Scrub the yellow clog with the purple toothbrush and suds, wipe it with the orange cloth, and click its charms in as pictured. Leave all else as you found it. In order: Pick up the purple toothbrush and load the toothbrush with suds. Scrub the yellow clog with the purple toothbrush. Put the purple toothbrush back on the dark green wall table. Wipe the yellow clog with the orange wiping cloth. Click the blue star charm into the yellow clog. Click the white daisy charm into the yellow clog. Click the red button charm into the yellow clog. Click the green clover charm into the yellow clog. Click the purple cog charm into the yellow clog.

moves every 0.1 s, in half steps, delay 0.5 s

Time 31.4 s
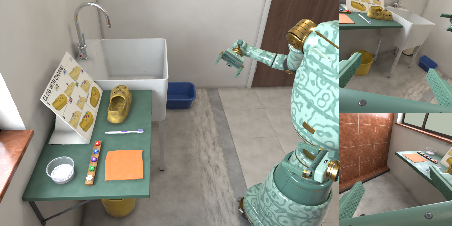C540 R572684555452513413417460540110e659681564 L614692421431523569569492572110e713663348

hold
R499496488502496500500 L500498502496504506500
R498490472502488500492 L501494508487510513487
R496478444506476502500 L503490514474522526500
R493466413508464505460 L502486520461532539460
R492460395510456505460 L502486522454538548460
R491458391508454505472e434500519 L504488520452542552477
R493458389508454505500e419502514 L505490516452542554500
R493456389506452504500e407498513 L507492515452542554500
R493456391504452506500e395492508 L507496511452542554500
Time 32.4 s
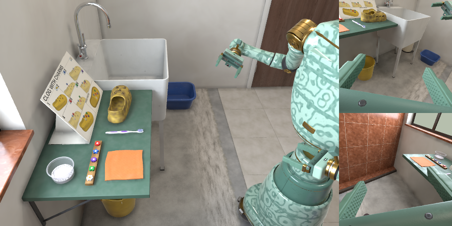C540 R571680543467516407413458524072e656680567 L614690424438523575578518560067e711665349

R492456393504452506500e386488499 L505498508454544554500
R492456393504452504500e377484488 L506500504456544555500
R492454393502452504500e370480474 L506500500456544553500
R492454395500452504500e369478455 L504502496456546553500
R490454397498454504500e373474436 L503504492456548553500
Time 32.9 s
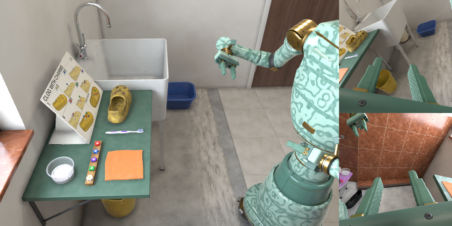C540 R569669514509521403414453482044e633679571 L616688428455532583567574507044e704667349

R490454399496454504500e380470418 L501504486458548553500
R490454399496454504500e389466405 L499504484458548553500
R493462415496464502500 L498506480458550551500
R495474441498476502500 L496506476456550551500
R496484470498486502500 L494504475456552549500
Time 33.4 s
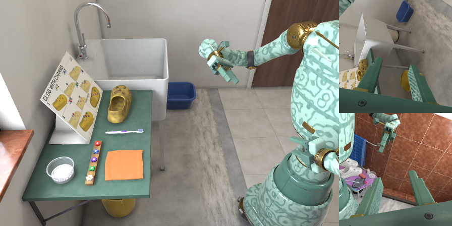C540 R567659488547524415430451448044e605675565 L617689428470547583521588458044e698668349

R499492488 L490500473456554547500
L487500467456554547500
L485498463456554545500
L483496461454554543500
L481494456453556540500e468488495
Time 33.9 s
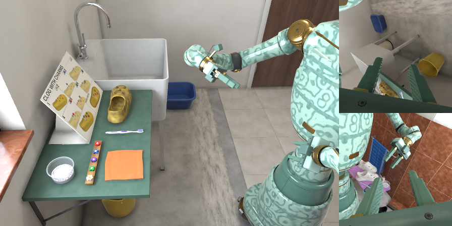C540 R565650467572523435452449429044e580666544 L616690422479566572455559433044e689666347

L478490454453558536500e468488497
L476484452451558534500
L474480450449556534500
L472478450447556532500
L470472447446558528500
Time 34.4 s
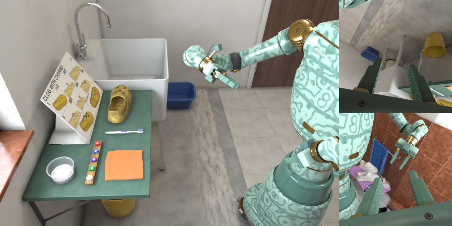C540 R565649466573523435453448429044e578666542 L611690411480585549408500462044e679662345

L470466447444558524500
L468458445444556522500
L468452445442556519500e474478498
L468446445441554515500
L470442447439552509500
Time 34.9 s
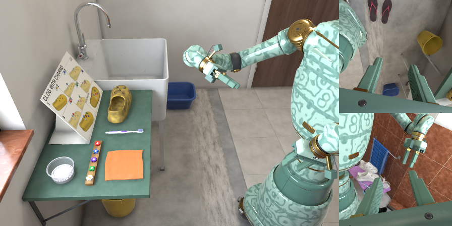C540 R565649466572523435453448429044e578666542 L604685399472593522407468517044e673658343

L475446458448544504500
L482460470464532501500
L491478483480518498500
L497490492492506499500
hold
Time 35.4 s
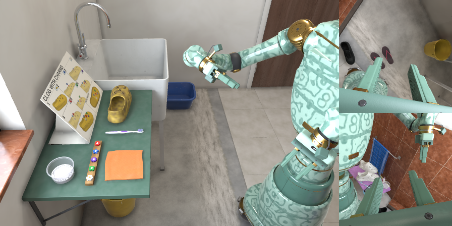C540 R565649466572523435453448429044e578666542 L594671383458590487442485580044e664648342

hold
hold
B501497500
B503490500
B505480500
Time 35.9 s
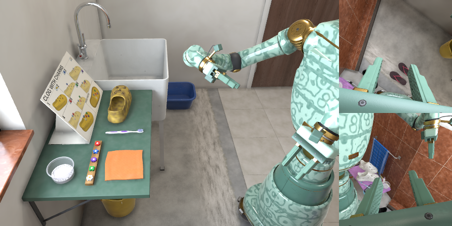C540 R565649466572523435453448429044e578666542 L592665378455587478456500590044e662645341

B508469500
B511460500
B513452500
L500500502 B515446500
B517441500
B517437500
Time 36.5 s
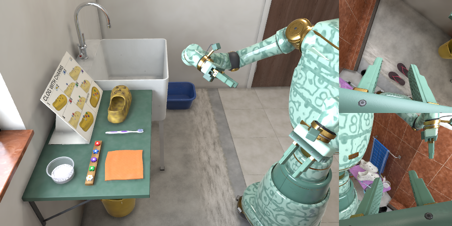C540 R563649469572523435453448429044e575666546 L589665381455587478456500590044e659645345

B518435500
B518434500
B517436500
R502498500 B516440500
B515446499
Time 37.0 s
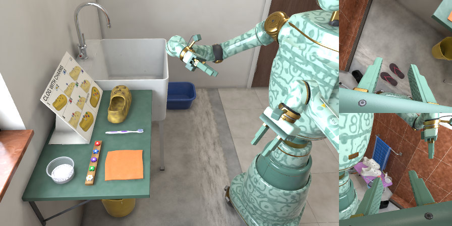C540 R544649490572523435453448429044e557666566 L571665402455587478456500590044e641645366

B513452499
B511460500
B509469500
B506479500
B503490500
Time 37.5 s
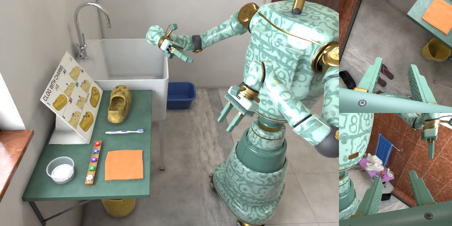C540 R519649520572523435453448429044e530666598 L545665432455587478456500590044e613645397

B502497499
B504499494
B507499489
B511497484
B515496479
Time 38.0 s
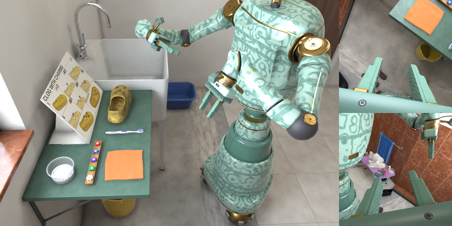C540 R507649534572523435452448429044e521666609 L534665445456587478456500590044e604645408

B518495475
B521494471
B523493467
B525493465
B526492463
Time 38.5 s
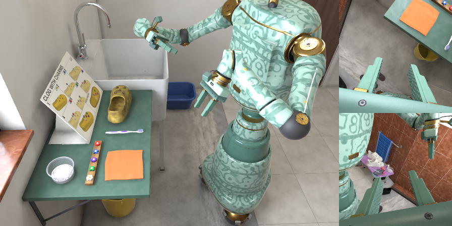C540 R504649537570523433450448430044e519666612 L528665448455587479459500591044e596645408

B527491462
B528491461
B528492461
B527492462
B526492464
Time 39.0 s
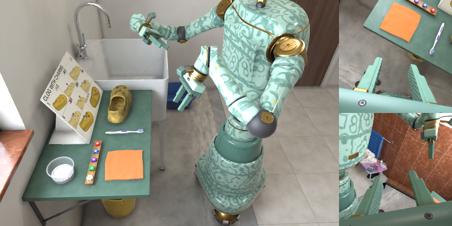C540 R493649548562523425443448437044e516666621 L506665457453587485469500595044e570645410

B524492466
B522493469
B519494473
B516495478
B513497482
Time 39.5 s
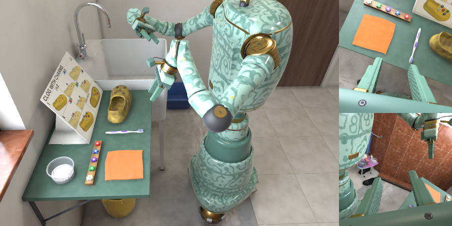C540 R480649564551523417434448445044e514666633 L480666472451587492483500599044e537645417

B509498487
B505498492
hold
hold
hold
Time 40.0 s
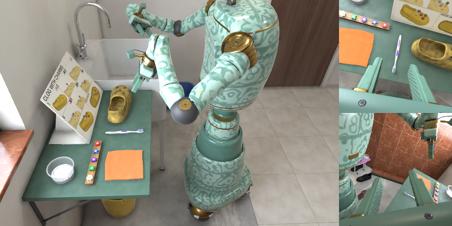C540 R472649578541523412429448453044e514666642 L462666486450587497494500600044e512645425

hold
hold
hold
hold
hold
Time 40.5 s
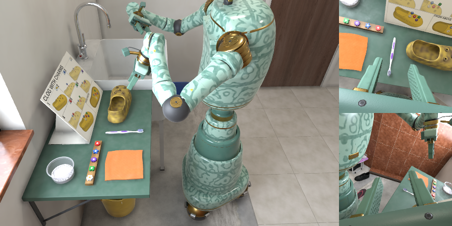C540 R471649581539523411427448455044e514666645 L459665490450587498497500600044e507645427

hold
R500506500e501494514 L500506500e499488492
R500522500e503492532 L500522500e495482484
R500538500e503500538 L500538500e493488481
R498548502e503512534 L500548500e493500483
R498548502e500520526 L500548500e491510487
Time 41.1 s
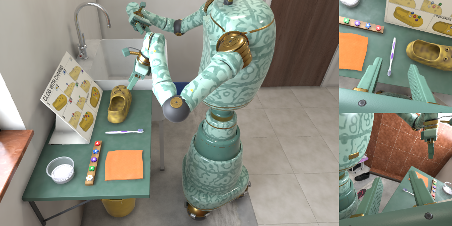C540 R471649581539523411427448455044e514666645 L459665490450587498497500600044e507645427

R502544500e500526522 L502544500e491514489
R504534500e499528518 L502534500e489510491
R504518500e497520516 L502518500e489502493
Re497504510 Le494494496
hold
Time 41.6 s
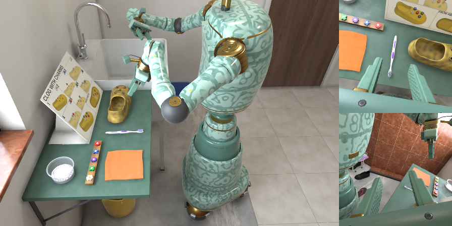C540 R470658581539523411427448455044e514666652 L458675490450587498496500600044e506643424

L504498500
hold
hold
L494518502500500498500
L486540501500498496497
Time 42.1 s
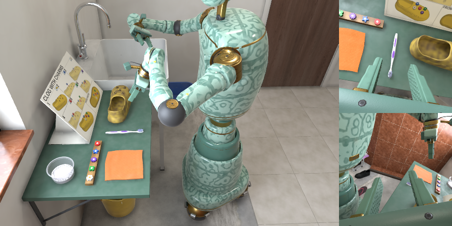C540 R470664581539523411427448455044e514671656 L458681490450587498496500600044e503645421

L476568502503498492500
L468590503505496488497
L466602503505496488500
L466600503503496488500
L474578502503498492500
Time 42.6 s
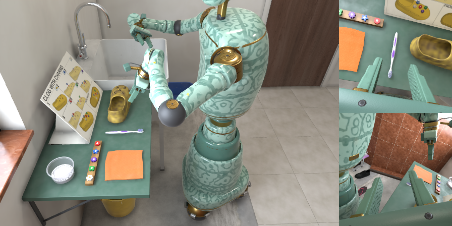C540 R471664581539523411427448455044e514671656 L458683490451587498496500600044e503645422

L484552501502498496500
L494526502
L498508500500500500500
L500500500
hold
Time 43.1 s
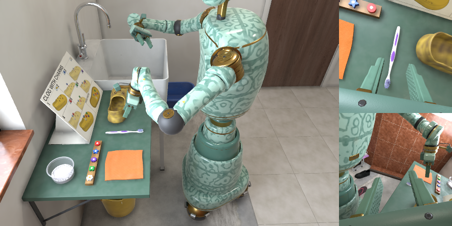C540 R471664581539523411427448455044e514671656 L449708491461592499493498600038e503658426

hold
hold
L500512500500500500497
L500528500500500500495
L500550500
L498566500500500500495
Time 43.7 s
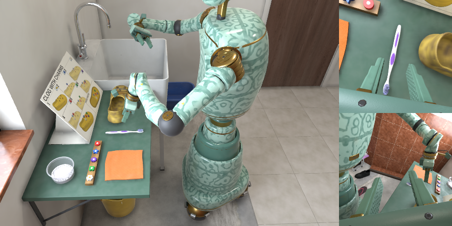C540 R471664581539523411427448455044e514671656 L448713491462593499492497600038e503662428

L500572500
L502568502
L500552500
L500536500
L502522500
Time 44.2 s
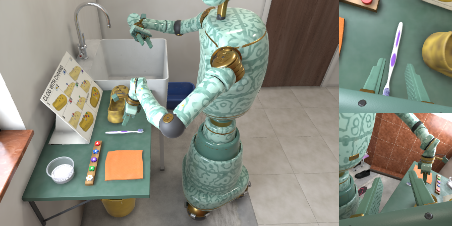C540 R471664581539523411427448455044e514671656 L447721491462593499492498600029e504665428

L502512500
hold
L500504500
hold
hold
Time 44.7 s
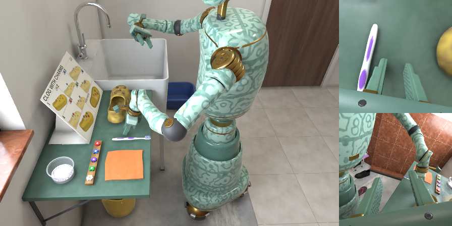C540 R471664581539523411427448455044e514671656 L447735491463593499492498600028e506672431

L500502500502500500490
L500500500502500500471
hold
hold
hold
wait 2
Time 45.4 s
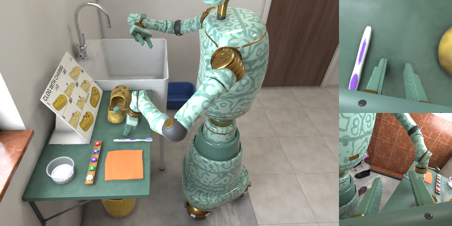C540 R471664581539523411427448455044e514671656 L447736491462593500492497600029e506673431

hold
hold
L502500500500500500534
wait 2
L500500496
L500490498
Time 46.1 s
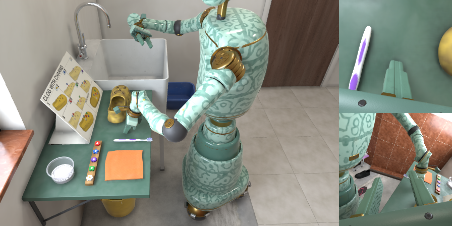C540 R471664581539523411427448455044e514671656 L447736491462593500492497600000e506673431

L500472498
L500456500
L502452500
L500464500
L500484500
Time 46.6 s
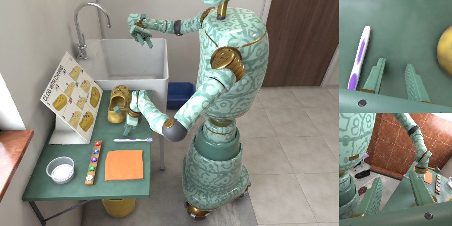C540 R471664581539523411427448455044e514671656 L447736491462593500492497600034e506673431

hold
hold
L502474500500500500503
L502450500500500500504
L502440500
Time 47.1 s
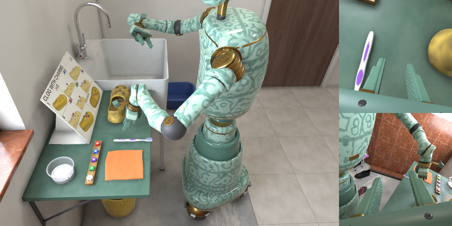C540 R471664581539523411427448455044e514671656 L447727491462593500492497600034e505668429

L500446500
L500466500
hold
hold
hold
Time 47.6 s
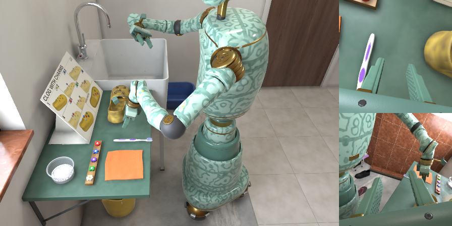C540 R471664581539523411427448455044e514671656 L447721491462593500492497600038e504666428

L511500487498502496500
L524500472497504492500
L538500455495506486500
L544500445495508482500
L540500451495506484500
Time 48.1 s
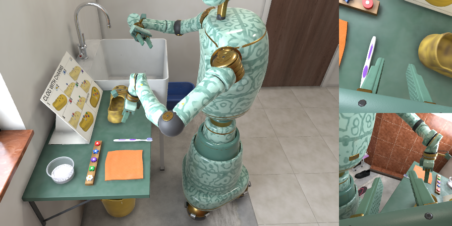C540 R471664581539523411427448455044e514671656 L447714491462593500492497600038e503662428

L531500464497504488500
L518500481
L506500494498502498500
hold
L500500500
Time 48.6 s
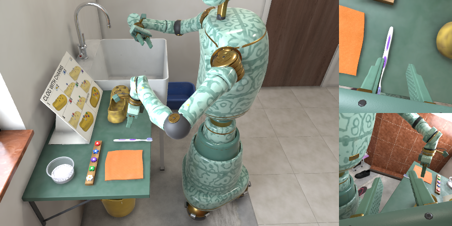C540 R471664581539523411427448455044e514671656 L455714481473596498497501600038e508659422

L500502500
L500512500
L500526500500500500495
L500548498
L500566498500498500496
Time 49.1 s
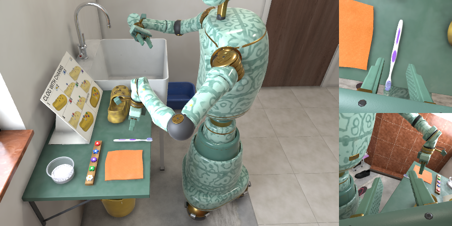C540 R471664581539523411427448455044e514671656 L458714477476597497499503600038e511657419

L500572498
L500566500
L502550500
L502534500
L502520500
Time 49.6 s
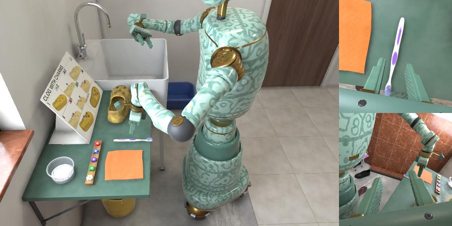C540 R471664581539523411427448455044e514671656 L458722477477597497499503600029e511660419

L500512500500500502497
L500506500500500500497
hold
hold
hold
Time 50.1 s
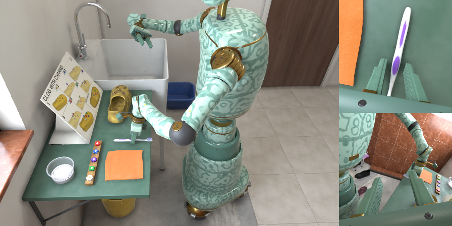C540 R471664581539523411427448455044e514671656 L458736477477597497498503600029e513668422

hold
hold
L500502498500500500493
L500500498500500500474
hold
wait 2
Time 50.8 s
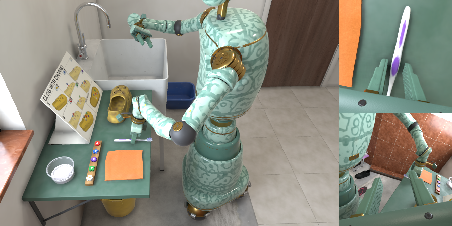C540 R471664581539523411427448455044e514671656 L458736477477597497498502600026e513668422

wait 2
L502488500
L500472498
L496448496498500502500
L489432491498498506500
L462434471497494514500
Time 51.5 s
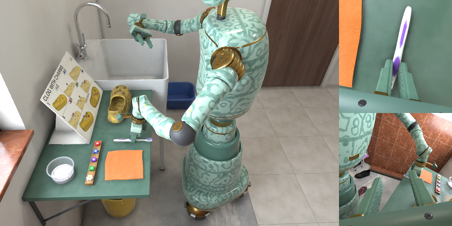C540 R471664581539523411427448455044e514671656 L458736477477597498498502600011e513668422

L436444449494492524500
L421450435492490529500
L415452433491488531500
L413452431491486533500
L413454431491486533500
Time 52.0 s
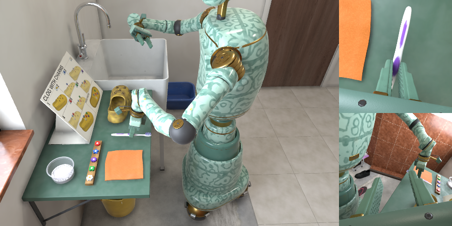C540 R471664581539523411427448455044e514671656 L456725476473596496497503600011e513664420

L413454431491488535500
L415452431491488535500
L417452431491488533500
L423454436491488531500
L440464451494492526500
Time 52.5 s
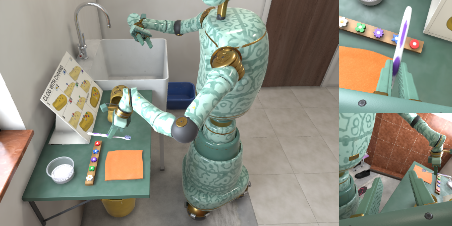C540 R471664581539523411427448455044e514671656 L434712458450585485485508599011e514659417

L460476469497494518500
L481488484497498510500
hold
hold
hold
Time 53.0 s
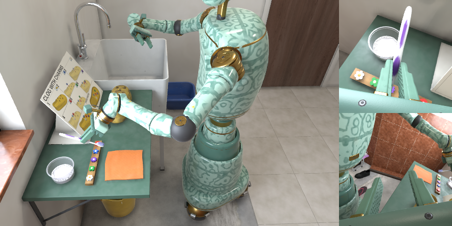C540 R471664581539523411427448455044e514671656 L412700440430566473472509595011e512658418

L487500491497496508500
L468500479497492518500
L441500463493488532500
L422500452489484543500
L416504447488482549500
